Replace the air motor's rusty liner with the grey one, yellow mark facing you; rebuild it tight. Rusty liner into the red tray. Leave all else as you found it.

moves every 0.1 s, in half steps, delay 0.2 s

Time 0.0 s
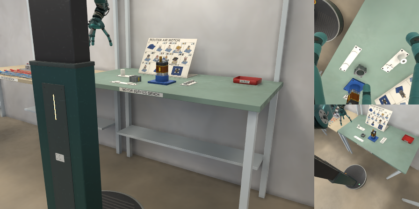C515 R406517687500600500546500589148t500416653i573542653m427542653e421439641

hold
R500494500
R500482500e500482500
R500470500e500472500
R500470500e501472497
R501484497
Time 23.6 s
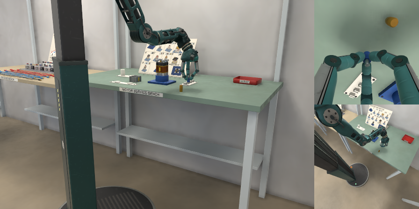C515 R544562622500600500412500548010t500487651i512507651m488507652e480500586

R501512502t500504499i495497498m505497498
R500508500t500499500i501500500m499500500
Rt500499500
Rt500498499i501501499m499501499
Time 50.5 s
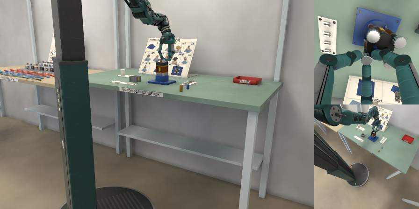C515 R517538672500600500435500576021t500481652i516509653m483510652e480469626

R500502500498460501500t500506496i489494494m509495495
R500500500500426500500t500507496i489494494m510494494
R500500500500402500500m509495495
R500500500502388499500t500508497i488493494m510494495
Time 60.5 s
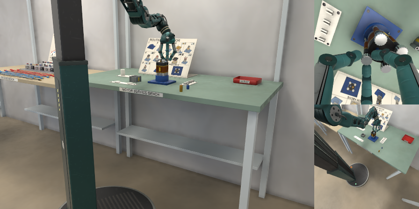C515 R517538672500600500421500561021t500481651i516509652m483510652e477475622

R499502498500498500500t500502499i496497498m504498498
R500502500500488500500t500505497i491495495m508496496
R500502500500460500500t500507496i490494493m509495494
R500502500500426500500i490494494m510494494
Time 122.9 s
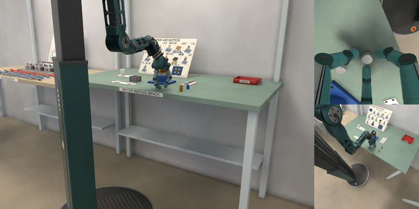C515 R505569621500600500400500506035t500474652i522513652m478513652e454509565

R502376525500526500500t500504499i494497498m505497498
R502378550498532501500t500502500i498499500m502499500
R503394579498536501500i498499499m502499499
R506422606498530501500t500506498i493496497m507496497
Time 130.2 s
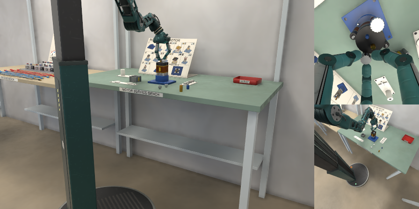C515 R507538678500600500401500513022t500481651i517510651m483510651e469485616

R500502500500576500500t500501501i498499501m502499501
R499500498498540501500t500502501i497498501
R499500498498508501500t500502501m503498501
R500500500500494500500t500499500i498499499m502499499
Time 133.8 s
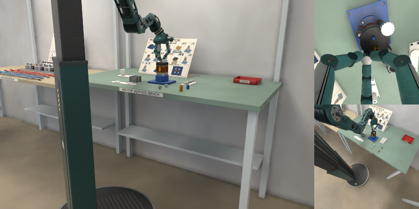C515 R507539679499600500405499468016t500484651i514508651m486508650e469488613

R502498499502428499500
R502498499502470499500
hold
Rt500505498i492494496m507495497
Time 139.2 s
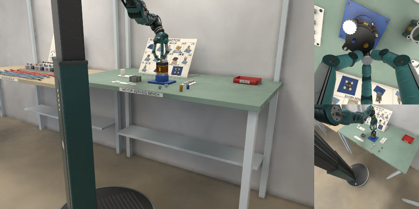C515 R507538678500600500420500560018t500484652i515509652m484509652e473472627

R499498498502382499500t500510496i487492493m511494495
R499500498502382499500t500511495i486492492m513493494
R499500498500382500500t500512494i485491491m514492492
R499500498500382500500
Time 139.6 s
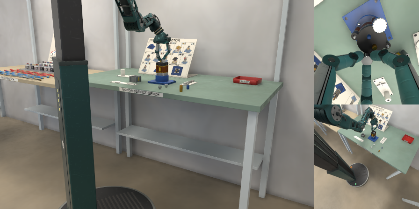C515 R507538678499600500401499489016t500485652i514508652m485509651e469487614

R501498497502404499500
R501498497502450499500m513492493
hold
hold
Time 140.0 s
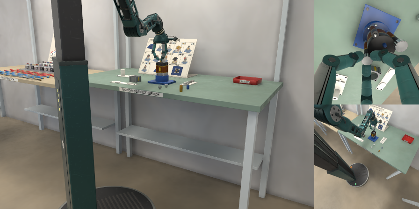C515 R507539679500600499432500426015t500485652i514508652m485508651e470493605

R501498497501500502500
hold
hold
R499496498500506500500t500506497i492495496m507496496
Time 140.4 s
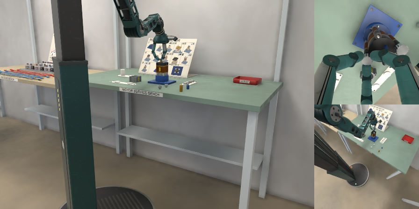C515 R507538679500600500442500418016t500485652i514508652m485508651e471494605

R499494498500518500500t500501500i500500501m501500500
R499496498498556501500t500499500i501500500m499500500
R499496498498594501500t500499500i501501500m499501500
R497498499500614500500t500499499i502501499m499501499
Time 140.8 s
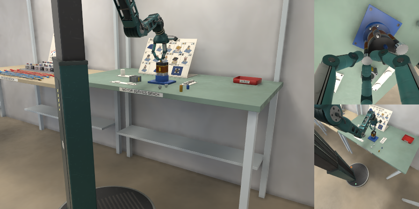C515 R507538679500600500438500421017t500484652i515509652m485509652e470494605

R500500500500618500500t500498499m499501499
R501500502500618500500i502501500
R501500502499616498500
R501500502499606498500t500499500
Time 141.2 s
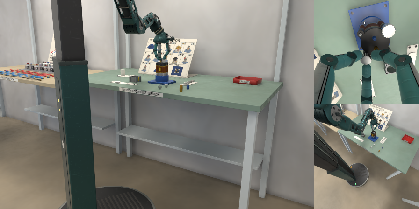C515 R507538678499600500404499472021t500482652i516509652m483510651e469488613

R501502502498596501500t500498501m500500501
R500502500500576500500t500503501i497498501m501499502
R499500498500540500500m502499501
R499502498500508500500t500504500m504498500
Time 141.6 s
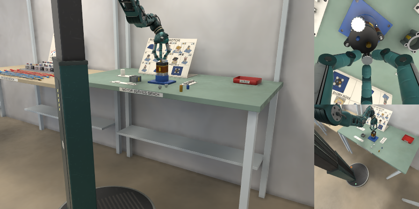C515 R507538678500600500416500555024t500480652i517510652m482511651e472474625

R502500499498494501500t500501499i497498498m503499499
R500500500500478500500t500505498i493496496m506496497
R500500500500444500500t500508496i489493493m510494494
R500502500500412500500
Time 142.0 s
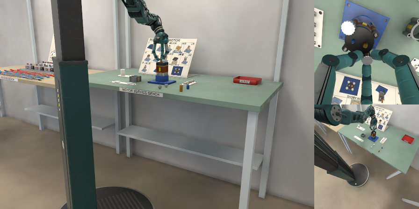C515 R507538678500600500426500567019t500483653i516509653m484509653e474469628

R500500500500392500500t500508496i488493494m510494495
R499500498500384500500t500509496i487492493m511494494
R499500498500382500500t500510495i485491492m512493493
R499500498500382500500i485491491m513492492
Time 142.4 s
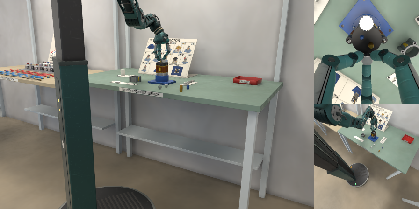C515 R507538679500600500402500520016t500484652i514508652m485508651e470482619

R501500497502380499500m513492493
R501498497502390499500t500508496i489493494m510494495
R501496497502434499500t500503499i496498499m503498499
R501494497501488502500t500499500i501500500m499500500
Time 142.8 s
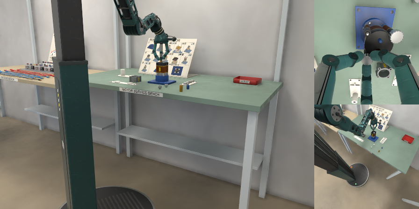C515 R507539679500600499414499450016t500485651i514508652m486508651e469492608

R499496498501548502500t500499500i501501500
R499498498501592502500t500499499i502501499m499501499
R497500499500616500500t500498500m499500499
R500500500498620501500t500499500
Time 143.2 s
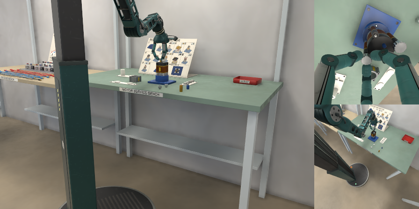C515 R507538678500600500430500429019t500482652i515509652m483510652e470493606

R501500502498620501500t500499500
R501500502500616500500
R501500502499606498500t500499500i501501500
R501502502499596498500t500499501i502501501m500500501
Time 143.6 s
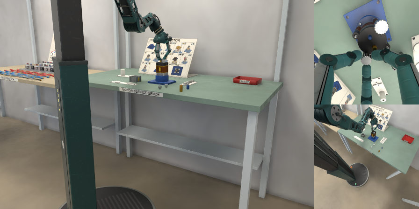C515 R507538678499600500400499503022t500481652i517510652m482510651e469485616

R500502500500576500500t500503501i498499501m502499501
hold
R499500498498508501500t500504500i496498500m504498500
R499500498498494501500t500503498i496498498m503498498
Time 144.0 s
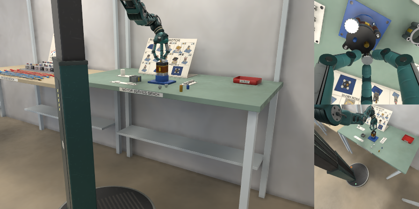C515 R507538679500600501424500565023t500481653i518510652m482510652e473470628

R500500500500478500500t500506497i492495496m507496496
R500500500500444500500t500508496i489494494m511494494
R500500500500412500500
R500498500500392500500
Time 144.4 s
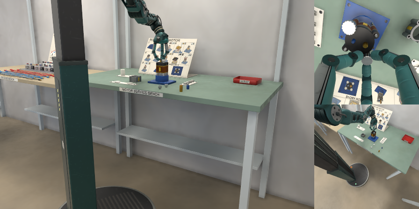C515 R507538678500600500425500566018t500484652i515509652m484509652e473470628

R499498498502384499500t500509496i488493494m511494495
R499500498502382499500t500510495i487492492m513493493
R499500498500382500500t500511494i485491491m514492492
R501500497500382500500
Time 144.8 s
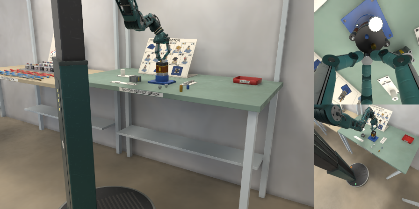C515 R507539679500600500400500510016t500484652i515508652m485509651e469485616

R501498497500388500500i486492492
R501498497502426499500t500511495
hold
hold
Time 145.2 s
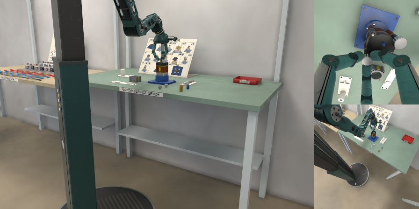C515 R507539679500600499432500426016t500485651i514508652m485508651e470493606

hold
R501496497501506502500t500506497i493496496m507496496
R501494497501518502500t500499500i499500500m501500500
R501494497499556503500i501500500m499500500
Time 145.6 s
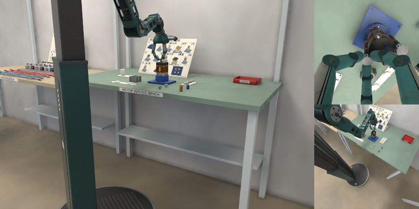C515 R507539679501600500442500418016t500485652i514508652m485508651e471494605

R497496499498594501500t500499500i501501500m499501500
R497498499499614498500t500499499i502501499m499500499
R498500501499618498500t500499499i502501500
R501500502500618500500
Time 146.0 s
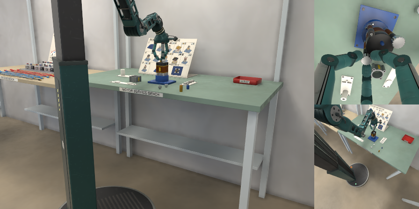C515 R507538678499600500423499436020t500483652i515509652m483510652e470492608

R501500502500616500500t500499500
R503500501499606498500
R501502502500596500500t500498500i501501500
R500502500500576500500t500502501i498499501m502499501
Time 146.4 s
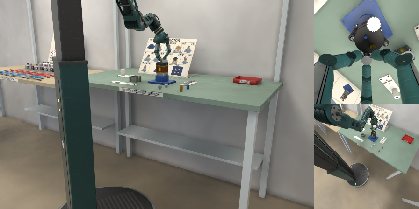C515 R507538678499600501403499523022t500481651i517510652m483510651e470482619

R499502498498540501500i497498501
R499500498498508501500t500503501m503499501
R500500500500494500500t500500499i498499498m501499499
R500500500500478500500t500504497i493496495m507496496
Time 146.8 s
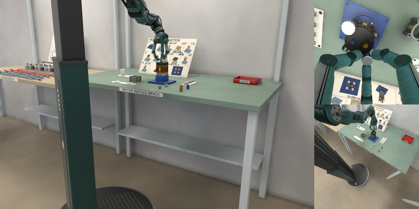C515 R507538678500600500427500569021t500482652i516509653m483510652e474468629

R500500500500444500500t500508496i488493493m512493493
R500500500500412500500t500507497i489494495m510494495
R499498498500392500500
R499498498500384500500t500507497i489493494m510494495
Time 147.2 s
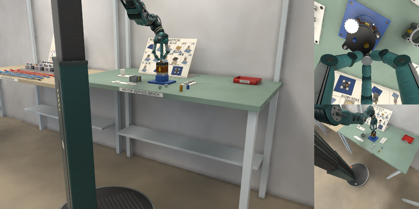C515 R507539679500600500416500554017t500484651i514508651m485508651e472473626

R499500498500382500500t500509496i487493493m512493494
R501500497502382499500t500510495i486492491m513492492
R501500497503380501500
R501498497503390501500t500507497i489494494m510494495
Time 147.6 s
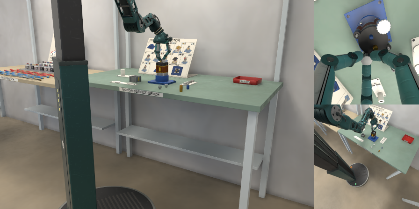C515 R507539679500600499402499479016t500484651i514508652m486508651e469488613

R501496497502434499500t500502499i497498499m503498499
R501494497502488499500t500499500i501500500m499500500
R499496498501548502500t500499500i501501500m499501500
R500496500499592503500t500499500i502501500m499501500
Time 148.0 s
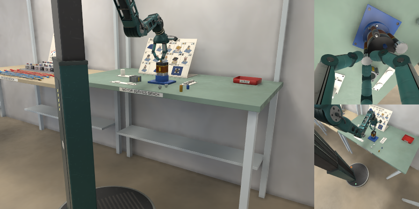C515 R507538678500600500439500421017t500484651i514508652m485509652e470494605

R498498501498616501500m500500499
R500500500499620498500
R501502502499618498500
R501500502500616500500
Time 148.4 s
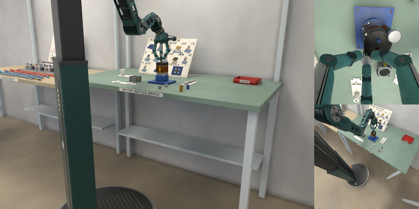C515 R507538678499600500412499452021t500482651i516509652m483510652e469490610

R501500502500608500500
R500502500500596500500i501501500
R500502500498574501500t500502501i497498500m502499501
R500500500498540501500t500503501
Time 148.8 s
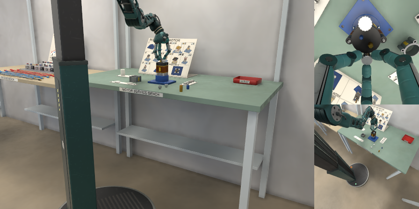C515 R507538678500600501405500533022t500482651i516509652m483510651e471478622

R500500500500508500500m503499501
R499500498500494500500t500502499i497498499m503499499
R500502500500478500500t500505497i492495496m507496496
R500502500500444500500t500507496i489494494m510494494
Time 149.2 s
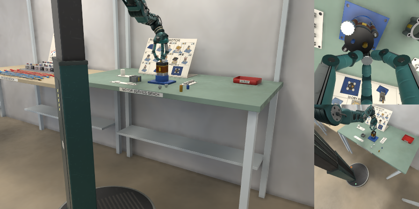C515 R507538678500600500427500568019t500483653i516509653m484509653e474468629

R500500500500412500500
R499500498500392500500t500508496i488493493m511494494
R499500498500384500500t500509495i487492492m512493493
R499500498502382499500t500510495i486492492m514492492
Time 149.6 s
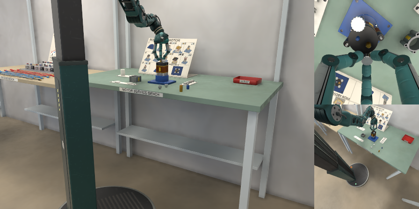C515 R507538678500600500408500539016t500484652i514508652m485509652e471478622

R499500498502380499500
R501500497502380499500
R501498497502388499500
R501498497502428499500
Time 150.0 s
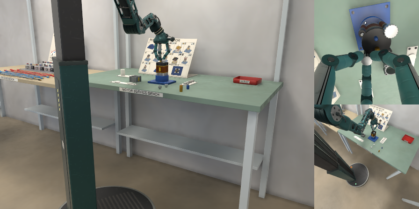C515 R507539679500600499409500459016t500484651i514508651m485508651e469490610

hold
R501500497501494502500
hold
R501498497
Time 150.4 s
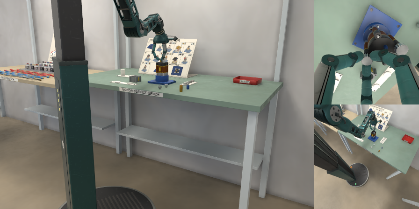C515 R507538679501600500442501418016t500484651i514508651m485508651e470494605

R501498497500502500500t500508496i489494494m510494494
R501496497500508500500t500503499i496498498m504498498
R499494498500518500500t500499500i501500500m499500500
R499496498499556503500t500499500i501501500
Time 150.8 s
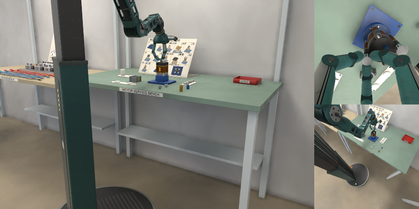C515 R507538679500600500443500418016t500484651i514508651m485508651e471494604

R499496498499594503500t500498500i501501500m499501500
R498498501500614500500i502501500
R499500503499618498500
R501500502499618498500t500500499
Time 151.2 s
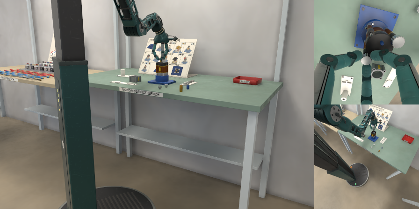C515 R507538678499600500423499436020t500482652i515509652m483510652e470492608

R501500502499616498500
R502502499500608500500t500499500i501501500
R500502500500596500500
R500502500498576501500t500501502i497499501m503499501
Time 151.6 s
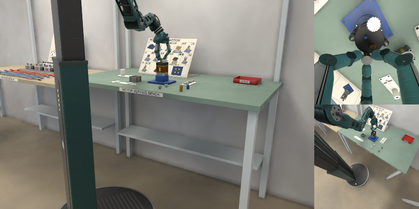C515 R507538678500600501403500523022t500481651i517510652m483510652e470482619

R500500500t500502501
R502500499500508500500t500503500m503498500
R501500497500494500500t500502499i497498498m503498498
R499500498500478500500t500505497i492495495m508495495
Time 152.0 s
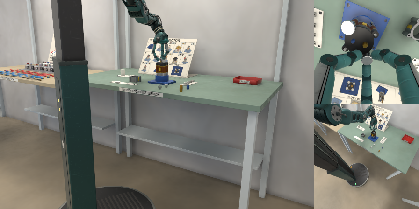C515 R507538678500600500427500568020t500482653i516509653m484509653e474468629

R500502500500444500500t500507496i489494493m511494493
R500500500500412500500i490494495
R499498498500392500500i491495495m510494495
R499498498500384500500t500507497i489494494m511494494
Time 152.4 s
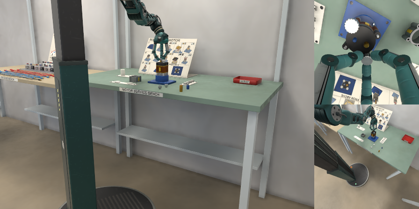C515 R507539679500600500416500554017t500484651i515509652m485508652e472474625

R499500498500382500500t500508496i488493493m513493493
R499500498502382499500t500510496i487492493m514492492
R501498497503380501500
R501498497503390501500t500507497i490494495m511494495
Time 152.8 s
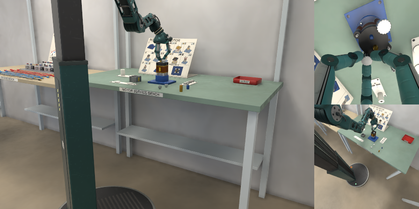C515 R507539679500600499402499479016t500484651i514508651m485508651e469488613

R501496497502434499500t500502498i497498498m504498498
R501496497502488499500t500499500i501500500m499500500
R499496498501548502500t500499500i501501500
R497496499501592502500t500499500i502501500m499501500
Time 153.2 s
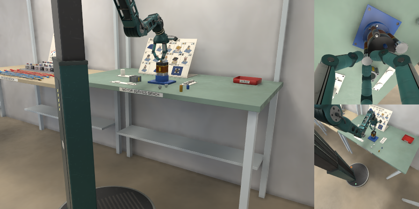C515 R507538678500600500439500421017t500484651i515508652m485509652e470493605

R498498501500614500500m500500499
R501500502500620500500
R501500502498620501500t500500499
R501500502498616501500
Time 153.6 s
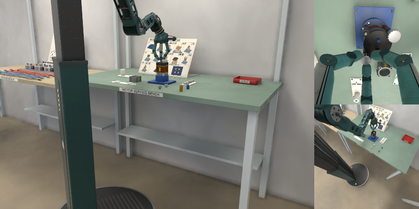C515 R507538678500600500412500452021t500481652i516509652m483510652e469490610

R501500502499606498500
R500502500499596498500
R500502500500576500500t500501502i498499501m502499501
Ri497498501
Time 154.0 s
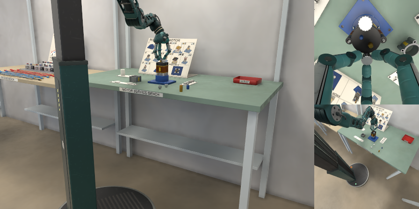C515 R507538678499600500405499532022t500481651i517510652m483510651e471478622

R501500497500508500500t500502501m503498501
R499500498500494500500t500501499i497498498m502499499
R500502500500478500500t500504497i493496495m507496496
R500502500500444500500
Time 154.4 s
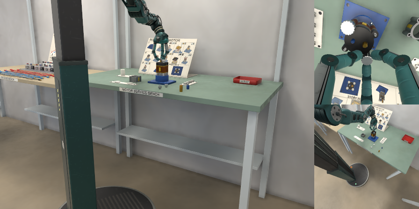C515 R507538678500600500427500568020t500482653i516509653m484509653e474469628

R500500500500412500500t500505498i492495496m508495496
R499498498500392500500t500506497i491494495m508495495
R499498498500384500500t500507497i489494495m510494495
R501500497500382500500t500508496i488493493m511493493
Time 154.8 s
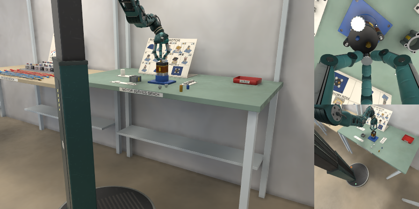C515 R507539679500600500408499539017t500483651i515509651m485508652e471478622

R501500497502382499500t500510496i487492493m513492493
R501498497502382499500
R501498497502388499500
R502498499502428499500
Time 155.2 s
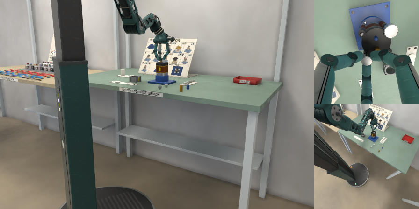C515 R507539679499600499405499469016t500484651i514508651m486508651e469490610

R501498497502470499500t500509495
hold
hold
R502496499499506503500t500507497i490494495m510494495
